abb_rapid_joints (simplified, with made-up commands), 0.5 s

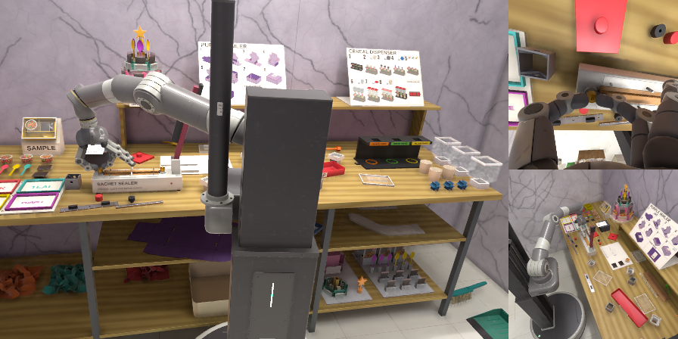R joints -74 68 -35 48 1 91 96, 436 614 89, 4 -13 -99, 29 -95 14, 10, tips 0 -19 158, 30 119 162, 0 14 160, -30 119 162. Torso joints 734. Base. Camera -1008 149 739, 91 -8 -40, -6 -100 7
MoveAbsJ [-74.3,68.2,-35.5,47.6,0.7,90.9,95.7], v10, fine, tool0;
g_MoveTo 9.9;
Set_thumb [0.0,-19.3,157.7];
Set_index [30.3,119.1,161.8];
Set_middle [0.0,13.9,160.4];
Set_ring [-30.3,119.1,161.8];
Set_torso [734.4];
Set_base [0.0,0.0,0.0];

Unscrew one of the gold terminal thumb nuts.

MoveAbsJ [-72.3,57.8,-21.3,63.4,-6.1,68.5,42.9], v150, fine, tool0;
g_MoveTo 0.0;
Set_thumb [0.0,-9.4,152.8];
Set_index [30.3,104.0,172.2];
Set_middle [0.0,-1.1,151.4];
Set_ring [-30.3,104.0,172.2];
Set_base [-0.1,0.0,0.0];
